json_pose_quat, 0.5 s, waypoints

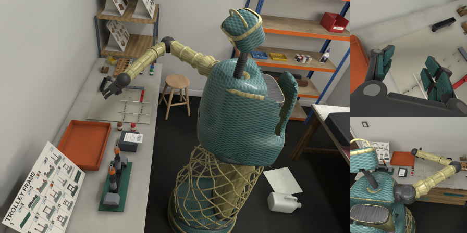R 771 -305 213, 50 -39 -77, -65 -76 -4, 69. Base. Camera 399 1040 1223, -5 -75 -65, -99 -2 10
{"arm": {"position": [0.771, -0.305, 0.213], "rotation": [0.101, 0.880, -0.334, 0.321], "gripper": 0.069}, "base": [0.000, 0.000, 0.000]}

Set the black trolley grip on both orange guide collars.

{"arm": {"position": [0.844, -0.489, 0.173], "rotation": [0.054, 0.823, -0.542, 0.162]}}
